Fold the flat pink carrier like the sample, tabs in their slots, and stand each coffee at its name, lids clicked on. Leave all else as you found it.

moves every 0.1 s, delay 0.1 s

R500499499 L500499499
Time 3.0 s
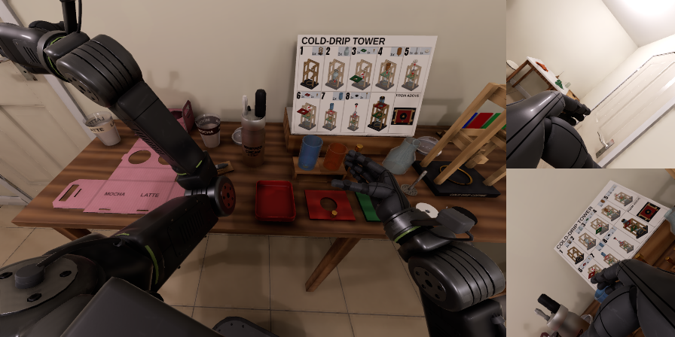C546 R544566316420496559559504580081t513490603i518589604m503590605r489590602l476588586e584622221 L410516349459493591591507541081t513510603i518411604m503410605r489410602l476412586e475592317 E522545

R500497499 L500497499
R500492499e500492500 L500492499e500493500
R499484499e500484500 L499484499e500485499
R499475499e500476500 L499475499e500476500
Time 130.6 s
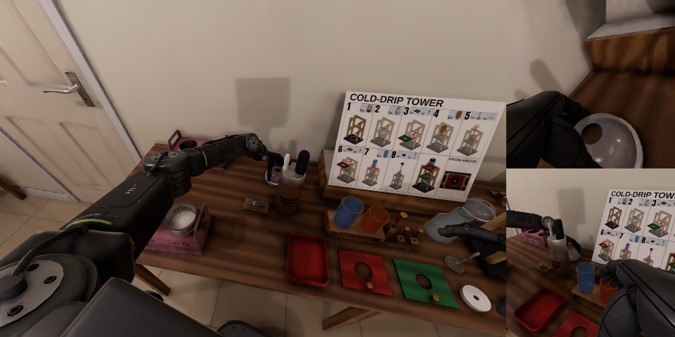C546 R590589278435576499498500600081t513477596i518601597m503602598r489602595l476598578e618546181 L524643385523594475426500432079t513510604i518419607m503417605r489417602l476417588e451581326 E522545

Lt500486503i499500500m500502500
Lt500488502i500501500
Lt500486502i500505500m500507500r500504500l501503501
Lt499493501i500504500m500506500
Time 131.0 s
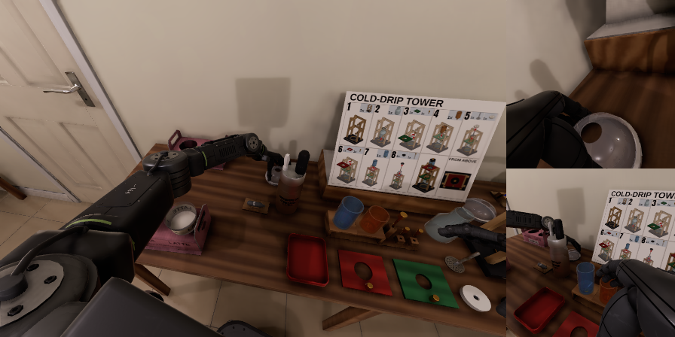C546 R590589278435576499498500600081t513477596i518601597m503602598r489602595l476598578e618546181 L524643385523594475426500432077t513506604i517417606m503416605r489419602l476419589e451581326 E522545

Lt499494501i500503500
Lt499493502i500501500m500503501r500501500
hold
hold
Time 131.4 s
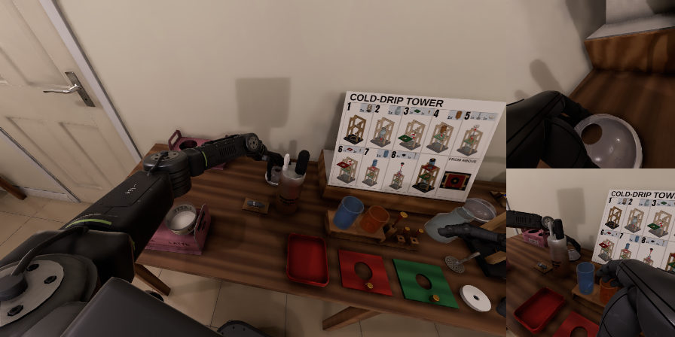C546 R590589278435576499498500600081t513477596i518601597m503602598r489602595l476598578e618546181 L524643385523594475426500432076t512507604i517420607m504419605r489422602l477421590e451581326 E522545

Lt500491502i500499499m500502500r500501500
L499499499
L499493499
L498484499e494488504
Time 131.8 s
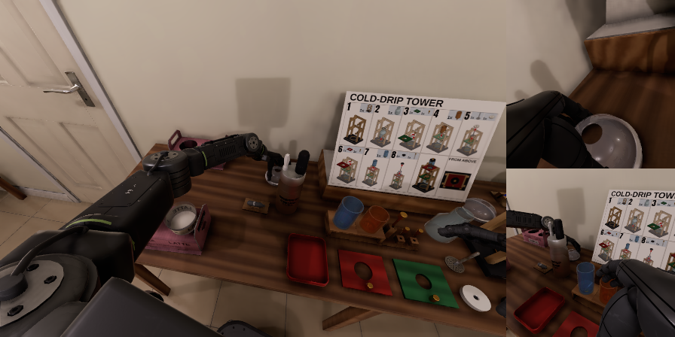C546 R590589278435576499498500600081t513477596i518601597m503602598r489602595l476598578e618546181 L524643385523594475426500432075t513506604i517420607m504418605r489422602l477421590e450581326 E522545

L493468499
L485454498
L473446495
L462445493
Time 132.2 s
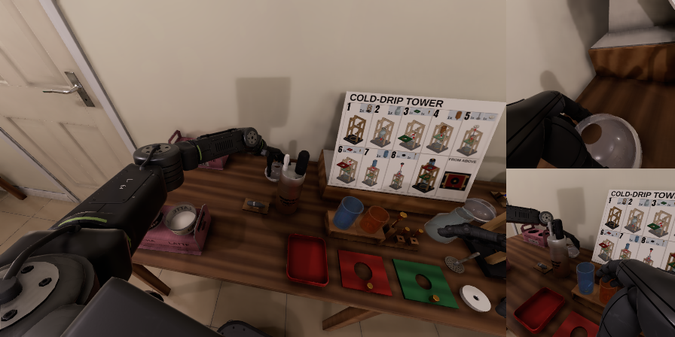C546 R590589278435576499498500600081t513477596i518601597m503602598r489602595l476598578e618546181 L522633385523594475427500432074t513506605i517419607m504418605r489422602l477421590e442574328 E522545

L453447491
L449449489
L445454485499499500500e447477485
L442461481e445477479
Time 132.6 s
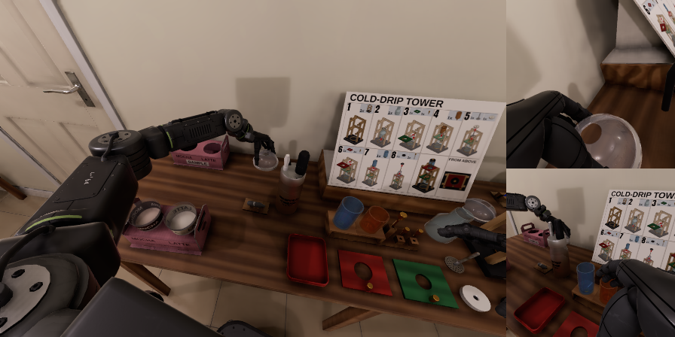C546 R590589278435576499498500600081t513477596i518601597m503602598r489602595l476598578e619546181 L507615382523594476427501432074t513506605i517419607m504418605r489422602l477421590e424566325 E522545

L439472476499498500500t500494501i501500499m499503500
L437482471499497500500
L436490468499496500500
L435495466499496500500
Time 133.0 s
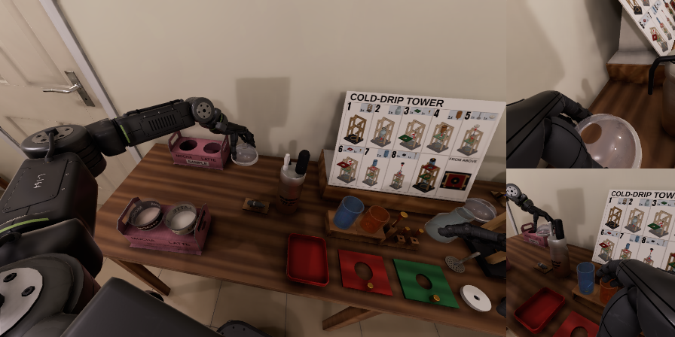C546 R590588278435576499498500600081t513477596i518601597m503602598r489602595l476598578e619546181 L487606375524594476429500430074t513506605i518420607m503419605r489422602l477421590e405560315 E522545

L435498466500496500500
L435499465500496500500
L436500465499495500500
L436499465499495500500
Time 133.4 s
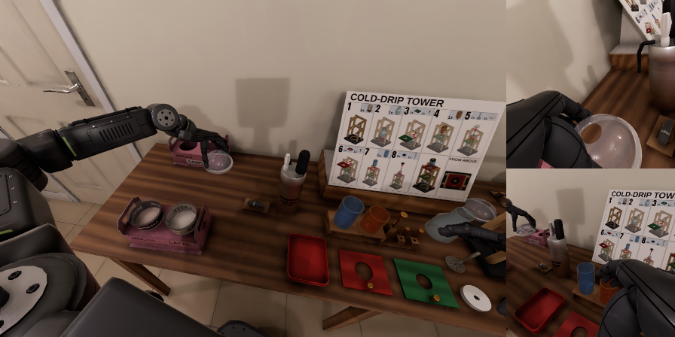C546 R590588278435576499498500600081t513477596i518601597m503602598r489602595l476598578e619547181 L466605364526594478433501426074t513506605i518420607m503419605r489422602l477421590e389556298 E522545

L436499465499495500500
L435499465499496500500
L435500465500496500500
L435500466500496500500
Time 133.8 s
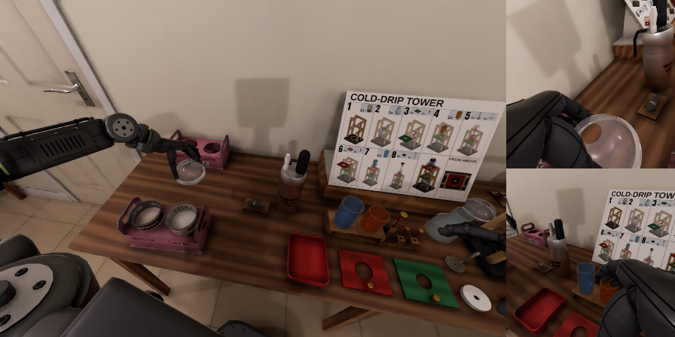C546 R590588278435576499498500600081t513477596i518601597m503602598r489602595l476598578e619547182 L445605353527594479437501422074t513506605i518420607m503419605r489422602l477421590e379551279 E522545

L436500465500495501500e488490446
L436499466499495501500
L436499465499495500500
L435500465499496500500
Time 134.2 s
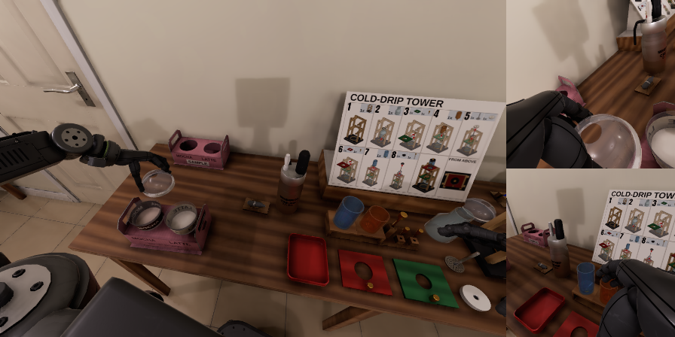C546 R590589278435576499498500600081t513477596i518601597m503602598r489602595l476598578e619547182 L426605343528594480441501419074t513506605i518420607m503419605r489422602l477421590e376548266 E522545

L435500465500496500500
L439500467500496500500
L457499476
L476499487
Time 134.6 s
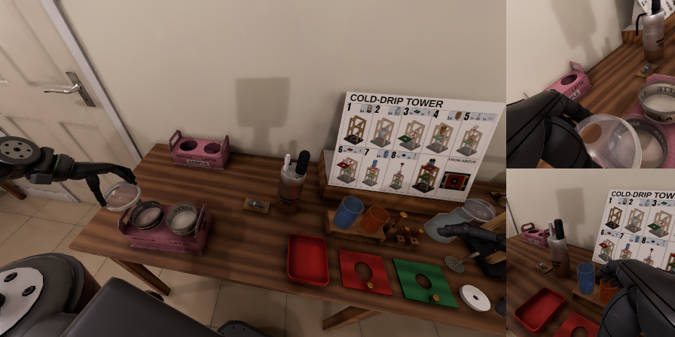C546 R590589278435576499498500600081t513477596i518601597m503602598r489602595l476598578e619547182 L403605331529594482446501416074t513506605i518420607m503419605r489422602l477421590e376548248 E522545

hold
L498500499
hold
hold
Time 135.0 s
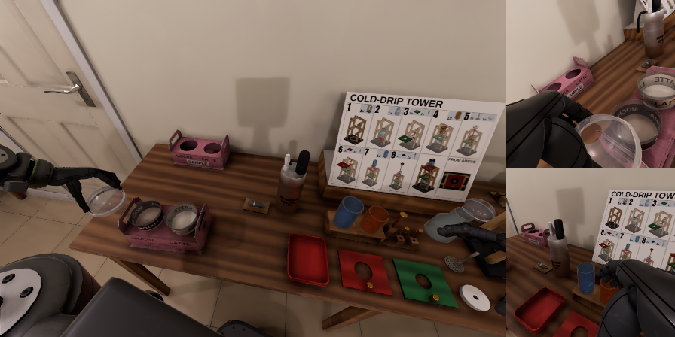C546 R590589278435576499498500600081t513477596i518601597m503602598r489602595l476598578e619547182 L399605329529594482446501416074t513506605i518420607m503419605r489422602l477421590e376548247 E522545

hold
hold
L501500500
hold
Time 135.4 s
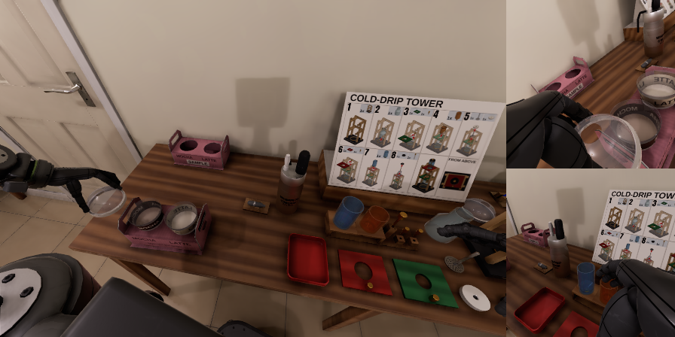C546 R590589278435576499498500600081t513477596i518601597m503602598r489602595l476598578e619547182 L399605329529594482446500416074t513506605i518420607m503419605r489422602l477421590e376548247 E522545

Lt499494501i499500499m501503500
hold
hold
L520503499500500501500t500492502i500500499r500501500
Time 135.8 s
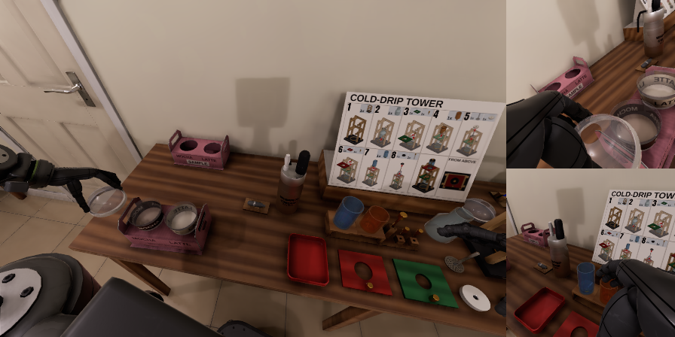C546 R590589278435576499498500600081t513477596i518601597m503602598r489602595l476598578e619547182 L400605329529594482446500416074t512506604i517420607m504419605r489422602l477421590e376548247 E522545

L539506498500500502500
L554508497t501489502i500501499m500503500
L555509497500500502500t501488502i500502499m500504500
L542513498i500502499
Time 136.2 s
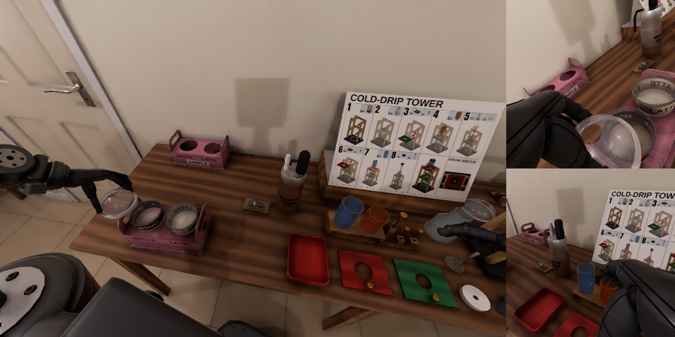C546 R590589278435576499498500600081t513477596i518601597m503602598r489602595l476598578e619547182 L412608328527594482446499416072t512505605i517420607m504419605r489423602l477421590e376545248 E522545

L527517498t500489502i500502500
L512519499i500502500
L505518499
L501515499i500502499r500502500
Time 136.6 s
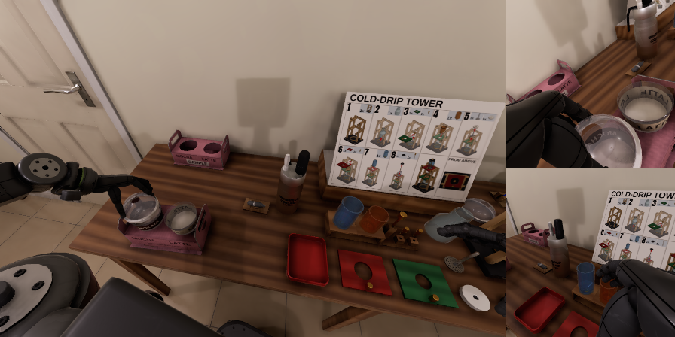C546 R590589278435576499498500600081t513477596i518601597m503602598r489602595l476598578e619547182 L421613328527595481446498416073t512506605i517420607m504419605r489423602l477421590e376545252 E522545

L500512499
L500512499501500500500t500490502i500500499m500503500
L499511499502500499500t500492502i500499499r500502500
L499513498503500498500
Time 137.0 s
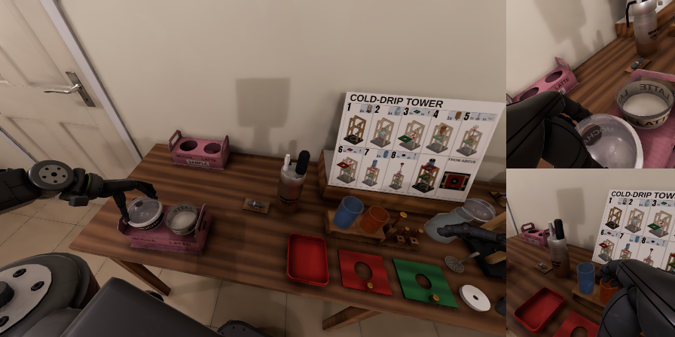C546 R590589278435576499498500600081t513477596i518601597m503602598r489602595l476598578e619547182 L421617328527595483446500416076t513508604i518420607m504418605r489423602l477421590e376546253 E522545

L499515498503500497500
L499515498502500498500i500502499m500503500r500502501
hold
L500513499499500500500
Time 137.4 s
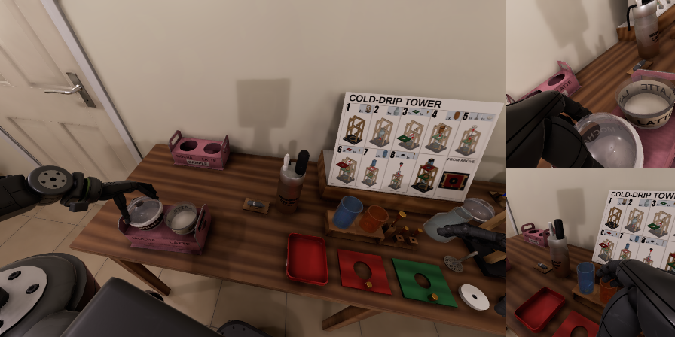C545 R590589279435576499498500600081t513477596i518601597m503602598r489602595l476598578e619547183 L420618329529595487447505416079t514510604i518418606m504418604r489421601l477421590e375548252 E522545

L500512499
hold
hold
L500508499495500502500t499495501i500501500m500502500r500501500
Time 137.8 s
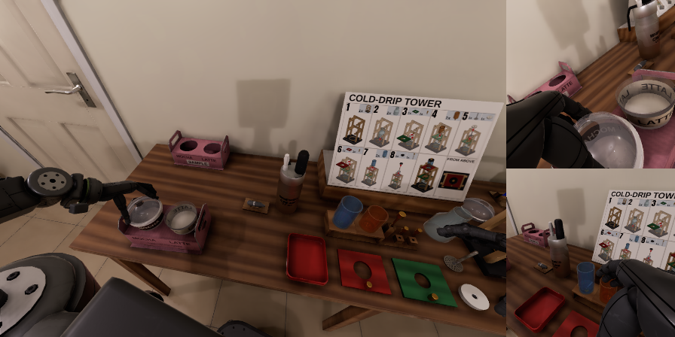C545 R590589279435576499498500600081t513477596i518601597m503602598r489602595l476598578e619547183 L420618329529595489447506415079t515510603i518418606m504418604r490421601l477421590e375548252 E522545

L500504500492500503500t500501500i500499500m500501500r500501500
L500502500m500499500r500499500l500499500
L500500499t500502499i500498499m500498500r500499500l500498499
L500498498t500502499i500498499m499498501r500498501l500497499
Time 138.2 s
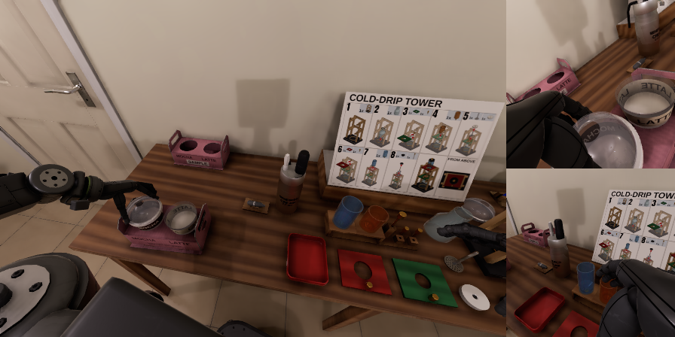C546 R590589278435576499498500600081t513477596i518601597m503602598r489602595l476598578e619547182 L421617329527595484447501415081t514511603i519417606m505417603r490419601l477421590e376546253 E522545

L500495498498501501500t500503499i500497499m499497501r500497501l500498499
L500485499t499508496i499488495m499487498r500486499l500494497
L500474500t500512493i499480489m499483493r500478492l500485491
L500465499499500500500t498509494i499484491m500487494r500483493l499482487
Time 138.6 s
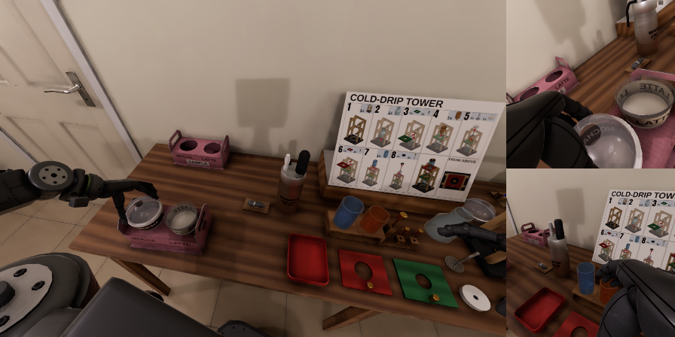C546 R590589278435576499498500600081t513477596i518601597m503602598r489602595l476598578e619547182 L421615328527595482447499415081t514516601i518412605m504409603r490411601l477418589e376544251 E522545

L501461497499501499500t497504497i500490494m500493496
L505462491497504496500t499500499i500497498m500498499l499493494
L511465484494508492500
L516471478492511489500
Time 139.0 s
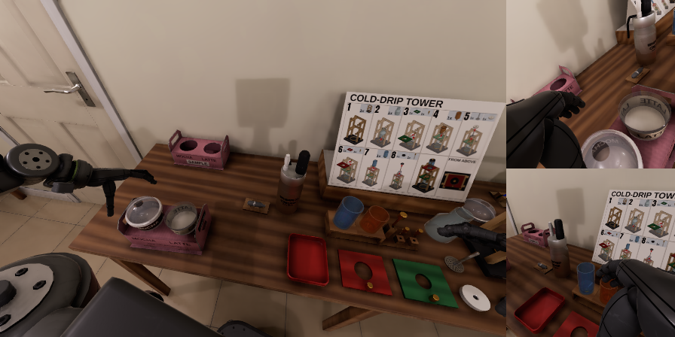C546 R590589278435576499498500600081t513477596i518601597m503602598r489602595l476598578e619547182 L422602327528594480445498417081t512522597i518398597m504399598r490398595l477403579e376543248 E522545

L519476475491513487500
L520480473490513486500
L519482474490513486500
L513488481493509490500
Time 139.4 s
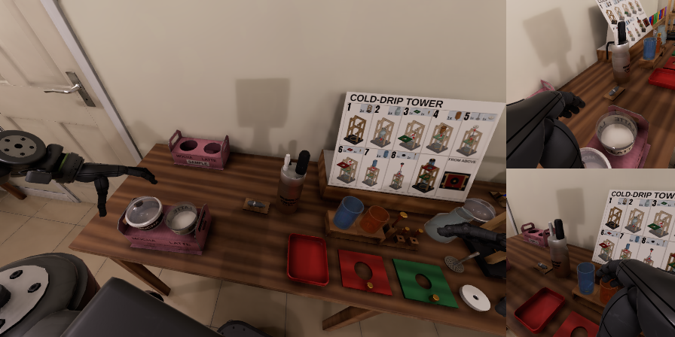C546 R590589278435576499498500600081t513477596i518601597m503602598r489602595l476598578e619547182 L428594318537587466433499425081t513522596i518399597m504399598r490398595l477403579e376544247 E522545

L507493490496505494500
hold
hold
hold
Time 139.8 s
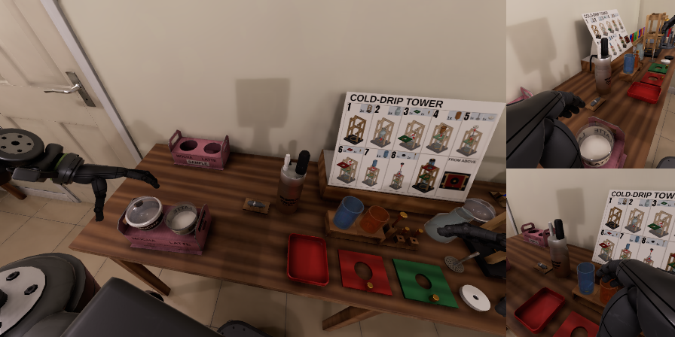C546 R590589278435576499498500600081t513477596i518601597m503602598r489602595l476598578e619547182 L431591314540582459429500430081t513522596i518399597m504399598r490398595l477403578e376545247 E522545

E498500
E482498
L500500499 E452496
E418493
E391491
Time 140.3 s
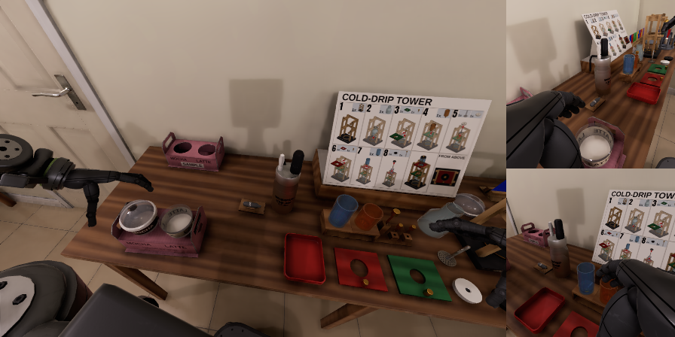C545 R585589287436576492488500599081t513477596i518601597m503602598r489602595l476598578e623547194 L423591307544582463436500423081t513522596i518399597m504399598r490398595l477402578e375545234 E516545

E380490
E387491
E413493
hold
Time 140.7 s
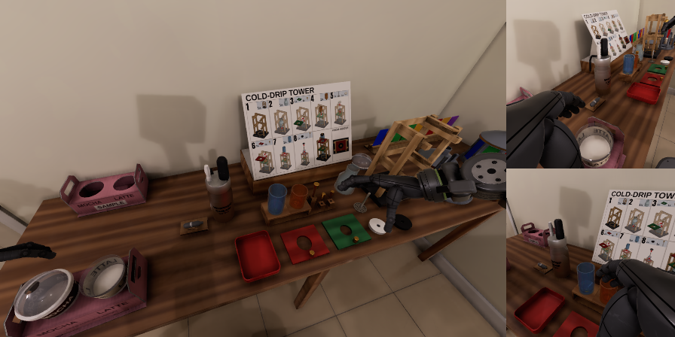C543 R550590320446576464444500583081t513477596i518601597m503602598r489602595l476598578e626548255 L396592263556582488478500402081t513522596i518399597m504399598r490398595l477402578e387546177 E489543

hold
hold
hold
hold
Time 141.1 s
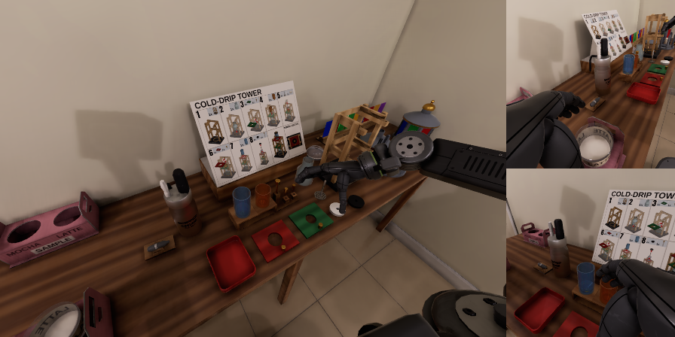C542 R538590325451576457434500575081t513477596i518601597m503602598r489602595l476598578e622548270 L393592250557582495491500400081t513522596i518399597m504399598r490398595l477402578e395546163 E482542

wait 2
R501479502496504503500
R502459505492509506500
R502442507490512508500
R502437507489513509500
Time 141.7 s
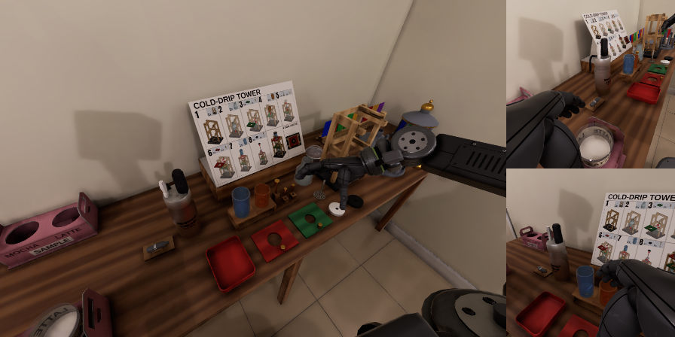C542 R538582326446572457439502579081t513477596i518601597m503602598r489602595l476598578e622547269 L393592249557582495491500400081t513522596i518399597m504399598r490398595l477402578e395546163 E482542

R502436508488513509500
R502439508488513509500
R502457505
R501477502496505504500
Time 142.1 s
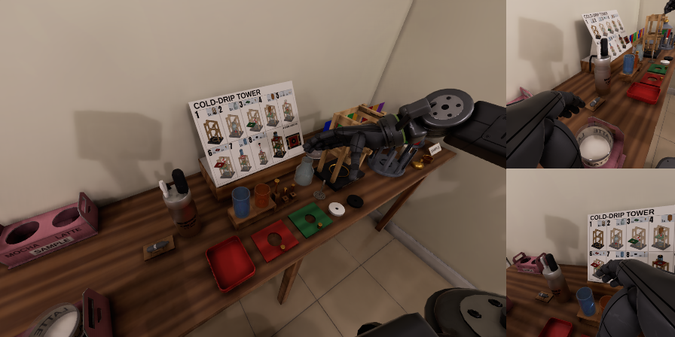C542 R538561329433561457451507587081t513477596i518601597m503602598r489602595l476598578e622545268 L393592250557582495491500400081t513522596i518399597m504399598r490398595l477402578e395546163 E482542

hold
R500498500
hold
hold
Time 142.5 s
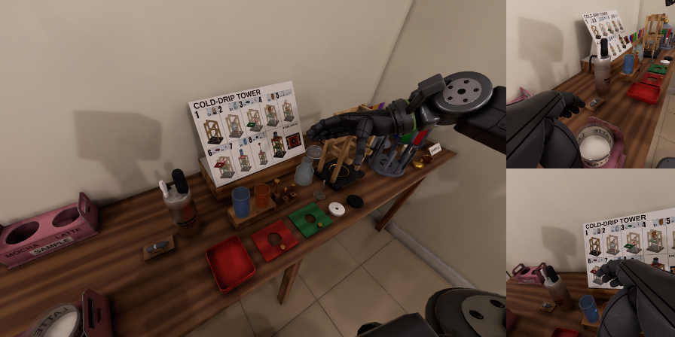C542 R538557330431558458453508588081t513477596i518601597m503602598r489602595l476598578e622545268 L393592250557582495491500400081t513522596i518399597m504399598r490398595l477402578e395546163 E482542

hold
hold
R501500500
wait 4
B500497502
B499491505
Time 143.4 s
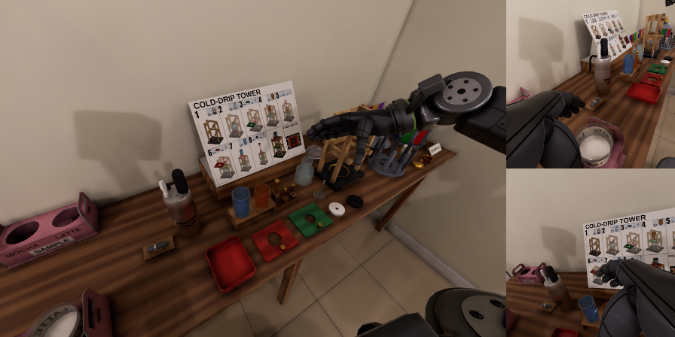C542 R538557330431558458453508588081t513477596i518601597m503602598r489602595l476598578e622545268 L393592250557582495491500400081t513522596i518399597m504399598r490398595l477402578e395546163 E482542

R501500500 B498484509
B498478513
B498472517
B497465521
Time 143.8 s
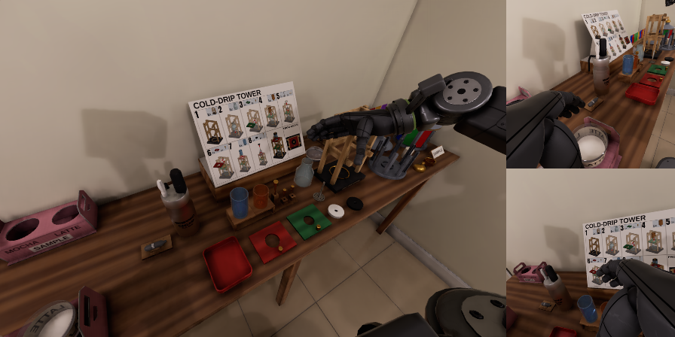C542 R539557330431558458453508588081t513477596i518601597m503602598r489602595l476598578e624545269 L393592250557582495491500400081t513522596i518399597m504399598r490398595l477402578e397546163 E482542

B496459524
B496454527
B496449530
B496445533
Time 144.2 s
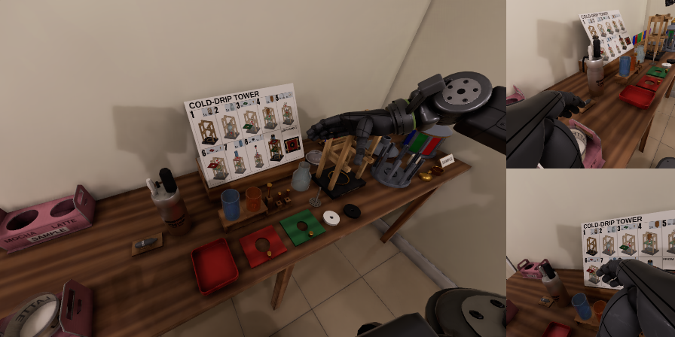C542 R538557330431558458453508588081t513477596i518601597m503602598r489602595l476598578e625545270 L393592250557582495491500400081t513522596i518399597m504399598r490398595l477402578e399546162 E482542

B496440536
B496436538
B496433540
B495430541
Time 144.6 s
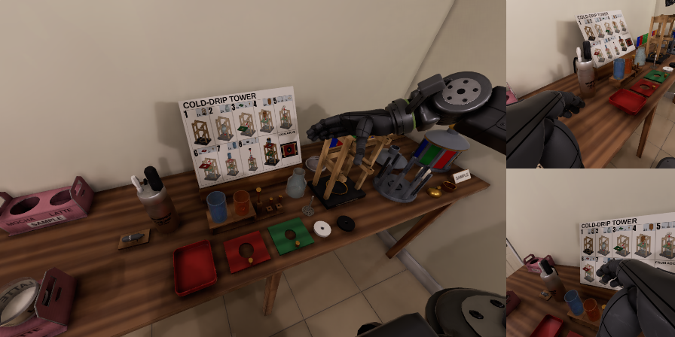C542 R538557330431558458453508588081t513477596i518601597m503602598r489602595l476598578e625546271 L393593250557582495491500400081t513522596i518399597m504399598r490398595l477402578e399546162 E482542

B495428543
B495426544
B496425544
B495424544
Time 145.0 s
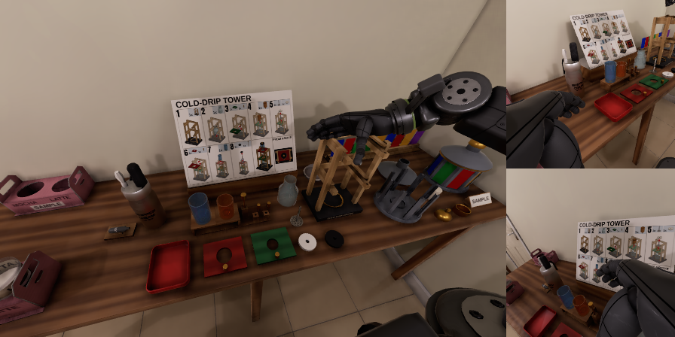C542 R538557330431558458453508588081t513477596i518601597m503602598r489602595l476598578e625546271 L393592250557582495491500400081t513522596i518399597m504399598r490398595l477402578e400546162 E482542

B495425545
B495426545
B496427543
B496428542
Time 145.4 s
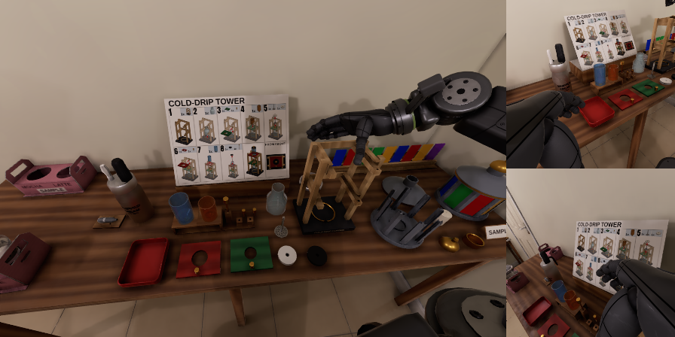C542 R538557330431558458453508588081t513477596i518601597m503602598r489602595l476598578e625546271 L393592250557582495491500400081t513522596i518399597m504399598r490398595l477402578e399546162 E482542

B496431541
B495434539
B495438537
B496442535
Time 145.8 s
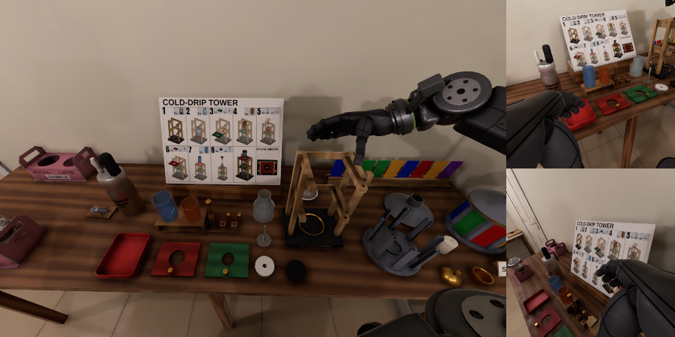C542 R538558330431558457453508588081t513477596i518601597m503602598r489602595l476598578e624545270 L393592249557582495491500400081t513522596i518399597m504399598r490398595l477402578e398546162 E482542

B496446532
B496451529
B496456526
B497462523
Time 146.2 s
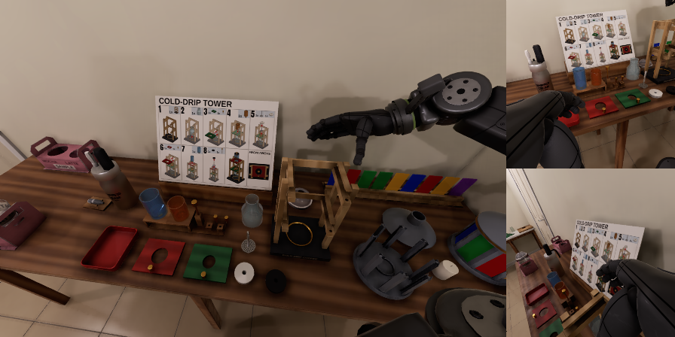C542 R538558330431558457453508588081t513477596i518601597m503602598r489602595l476598578e623545269 L393592249557582495491500400081t513522596i518399597m504399598r490398595l477402578e397546162 E482542

B497468519
B498474515
B498480511
B499487508
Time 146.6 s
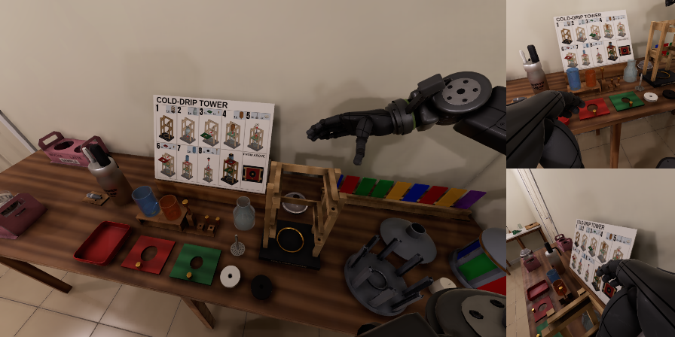C542 R538558330431558458453508588081t513477596i518601597m503602598r489602595l476598578e622545269 L393592249557582495491500400081t513522596i518399597m504399598r490398595l477402578e395546163 E482542

B499494504
hold
hold
hold
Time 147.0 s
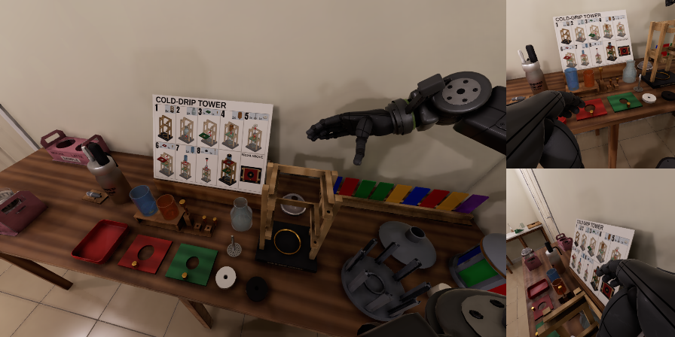C542 R538557330431558458453508588081t513477596i518601597m503602598r489602595l476598578e622545268 L393592249557582495491500400081t513522596i518399597m504399598r490398595l477402578e395546163 E482542

hold
hold
R511505516504500498500
R520510532509500496500
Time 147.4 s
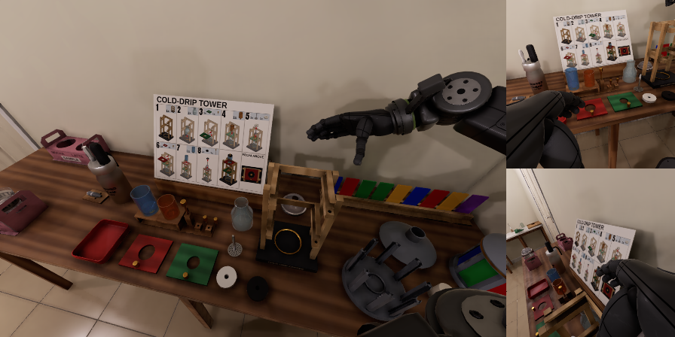C542 R538558330431558458453508588081t513477596i518601597m503602598r489602595l476598578e622546268 L393592250557582495491500400081t513522596i518399597m504399598r490398595l477402578e395546163 E482542

R528514545512500494500
R530516548514500494500
R531519548514500493500
R529522546514499493500
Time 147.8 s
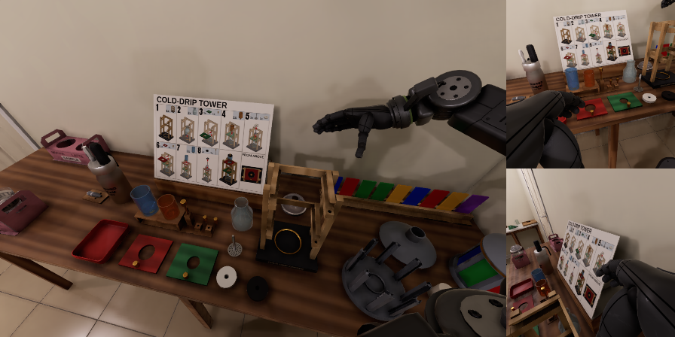C542 R546561342434566464453500588081t513477596i518601597m503602598r489602595l476598578e621549273 L393592249557582495491500400081t513522596i518399597m504399598r490398595l477402578e395546163 E482542

R523530539513497491500
R517539531512494490500
R509548520510491488500
R502552511508490487500
